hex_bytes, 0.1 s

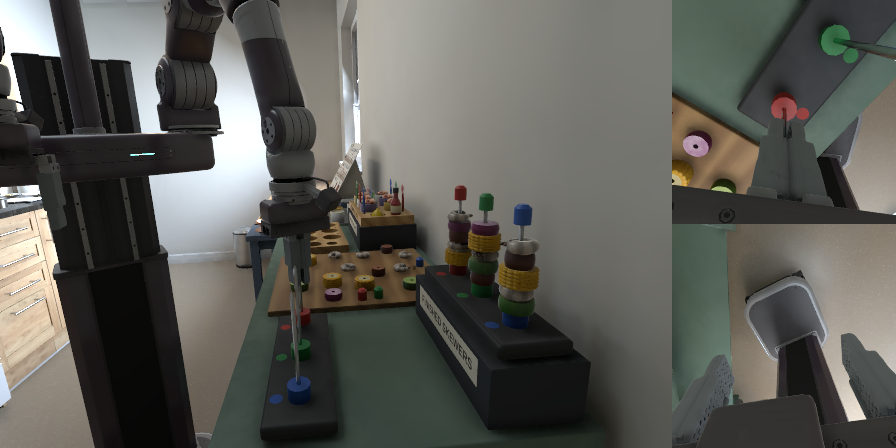R -424 86 451, 0 100 0, -94 0 -34, 94. L -68 207 542, 0 100 1, -87 0 -48, 4. Base. Camera 317, -1 23 97, 100 4 0

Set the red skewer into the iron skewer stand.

800800800800800800000800800800800800800FFF800800800
